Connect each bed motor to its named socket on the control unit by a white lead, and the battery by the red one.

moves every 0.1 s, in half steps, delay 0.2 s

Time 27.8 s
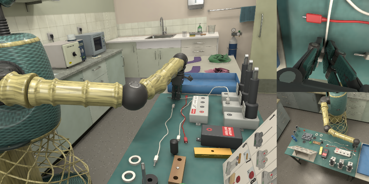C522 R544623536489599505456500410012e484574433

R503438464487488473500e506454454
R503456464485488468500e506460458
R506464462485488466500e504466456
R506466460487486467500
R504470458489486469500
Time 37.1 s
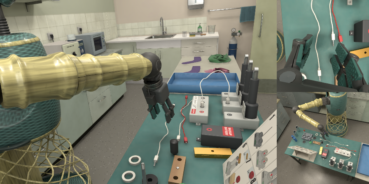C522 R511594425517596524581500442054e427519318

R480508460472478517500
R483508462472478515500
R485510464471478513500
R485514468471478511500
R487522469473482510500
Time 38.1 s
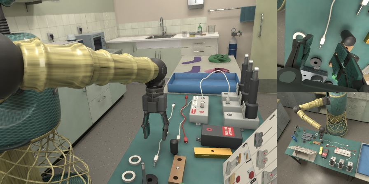C522 R502603407495598483596500472054e434512325

hold
hold
R500520500500502500471
R500540500
R502552500
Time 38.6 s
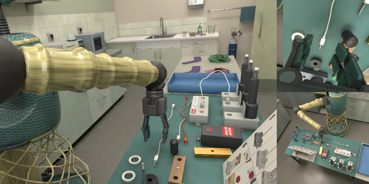C522 R502605407495598483596500472054e434513325

R502554500500502500500
R500554500
R500546500
R500536498
R500524500500500500500
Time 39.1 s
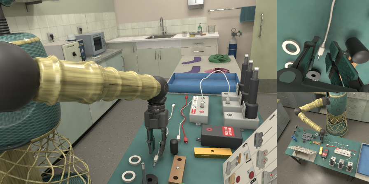C522 R502620406494598482596500470025e438518327

R500512500
hold
R500506502500500500490
R500506502500500500490
R500506500500500502490
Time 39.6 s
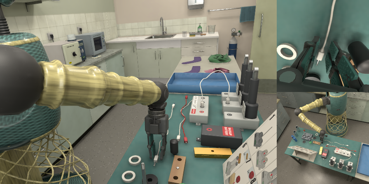C522 R502623406495598483595500470024e439519327

R500506500500500500493
R500506500498500500493
R500506500498500500493
hold
hold
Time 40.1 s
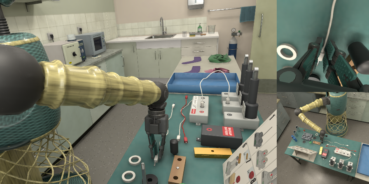C522 R502624406495598482596500470013e440519327

R500480500e494500495
R502450502
R503416506
R505396511502502500500
R512392517510508499500
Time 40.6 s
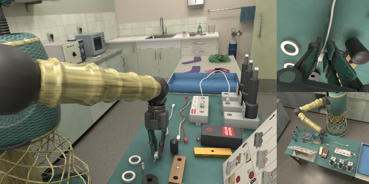C522 R503617406495598482596500470012e438518327

R518398522516514496500
R522416524523520492500
R522432526527524489500
R523444528527524487500e474510477
R525450529526524484500e478512480
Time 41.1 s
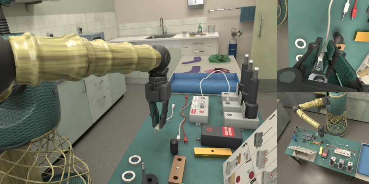C522 R507590412498600497591500459012e432510324

R529458531526524482500
R531462533526524482500
R535470533526524482500
R537476536524524480500
R539480536522524478500
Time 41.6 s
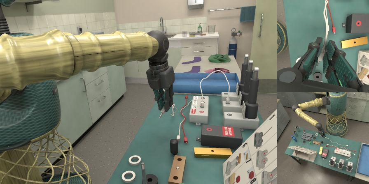C522 R515578420515597519579500439012e426512319

R539484536522522478500
R543490538520522476500
R545494538520524476500
R547498537519526474500
R547502535517524473500
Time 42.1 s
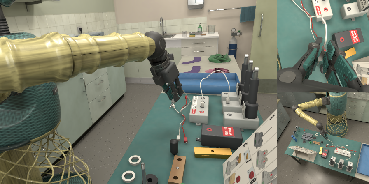C522 R526573430539586532564500423012e426513319

R549506537517524471500e525512514
R553510537515524471500e533518517
R553514535513524471500e540524522
R553516533513524471500
R555518533511524469500
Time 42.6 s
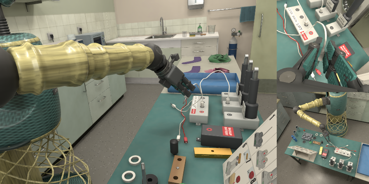C522 R540574439565569533545500411012e432515323

R557522532509524469500
R557526532509524469500
R558526528507524469500
R560526526505524468500
R562530524505524468500
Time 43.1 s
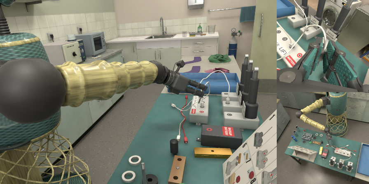C522 R555580447586546521524500403012e446526331

R570540525503524468500
R576544523501522470500
R577546519500514480500
R571544513499506490500
R554534507
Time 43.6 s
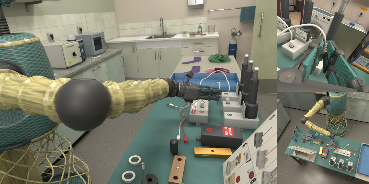C522 R574590453598521503504500400012e462541348

R538524506
R518512502
hold
hold
hold
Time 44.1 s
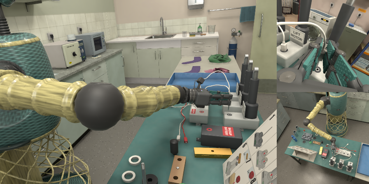C522 R585596455598518502502500400012e468547356

hold
R500500502
hold
hold
hold
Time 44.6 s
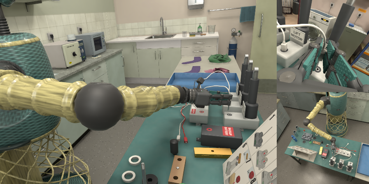C522 R585596455598518502502500400012e468547356

hold
hold
R500508496
R501516494
R499518494
